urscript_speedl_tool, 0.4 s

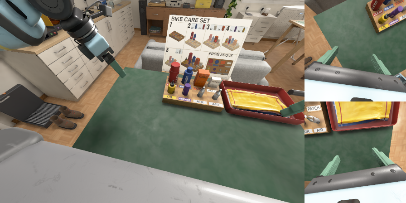R 436 245 149, 1 99 14, 100 0 -8, 99. L -138 220 337, 29 93 22, 61 0 -79, 99. Base. Head 12 52. Camera 416, 0 79 61, 100 0 0

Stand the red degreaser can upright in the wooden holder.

speedl(in_tool([0.000, 0.000, 0.000, 0.00, 0.00, 0.00]), a=5) # right
rq_move(26) # right
speedl(in_tool([-0.027, -0.008, -0.017, 0.02, -0.03, -0.05]), a=5) # left
rq_move(25) # left
set_base([0.000, 0.000, 0.000])
set_head([0.00, 0.00])
